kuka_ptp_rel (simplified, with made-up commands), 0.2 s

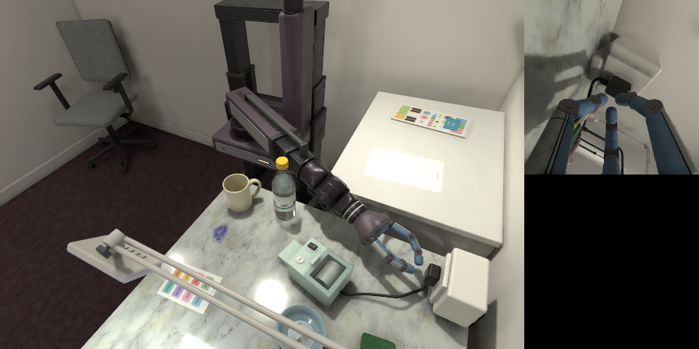R joints -59 48 42 37 -15 -34, 409 679 70, 36 91 -20, 13 16 98, 14, tips 0 -15 147, 13 7 146, -13 7 146. Torso joints 390. Camera 816 599 681, -58 -42 -69, -51 85 -10

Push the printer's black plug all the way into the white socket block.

PTP_REL {A1 0.41, A2 -1.6, A3 -1.6, A4 1.00, A5 -0.25, A6 -1.04}
GRIP(15.8)
